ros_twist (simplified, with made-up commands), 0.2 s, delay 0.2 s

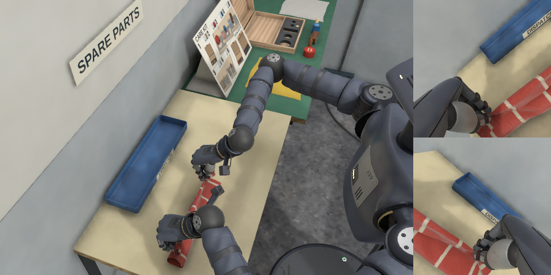R 545 -86 84, 0 0 -100, 99 -16 0, 0, tips 15 39 125, 21 50 125, 4 48 126, -13 46 122, -28 49 109. L 589 138 82, 0 0 -100, -96 27 0, 0, tips 15 -38 125, 23 -50 126, 3 -49 126, -12 -47 122, -27 -49 109. Base. Camera 437 611 1015, 10 -68 -73, -99 -14 0

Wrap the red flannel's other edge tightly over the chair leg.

right_twist: {linear: {x: 0.096, y: -0.019, z: -0.063}, angular: {x: 0.00, y: 0.00, z: 0.00}}
right_gripper: {position: 0.000}
right_thumb: {thumb_x: 0.000, thumb_y: 0.000, thumb_z: 0.000}
right_index: {index_x: 0.000, index_y: 0.000, index_z: 0.000}
right_middle: {middle_x: 0.000, middle_y: 0.000, middle_z: 0.000}
right_ring: {ring_x: 0.000, ring_y: 0.000, ring_z: 0.000}
right_little: {little_x: 0.000, little_y: 0.000, little_z: 0.000}
left_twist: {linear: {x: 0.087, y: -0.017, z: -0.056}, angular: {x: 0.00, y: 0.00, z: 0.00}}
left_gripper: {position: 0.000}
left_thumb: {thumb_x: 0.000, thumb_y: 0.000, thumb_z: 0.000}
left_index: {index_x: 0.000, index_y: 0.000, index_z: 0.000}
left_middle: {middle_x: 0.000, middle_y: 0.000, middle_z: 0.000}
left_ring: {ring_x: 0.000, ring_y: 0.000, ring_z: 0.000}
left_little: {little_x: 0.000, little_y: 0.000, little_z: 0.000}
cmd_vel: {linear: {x: 0.000, y: 0.000}, angular: {z: 0.00}}
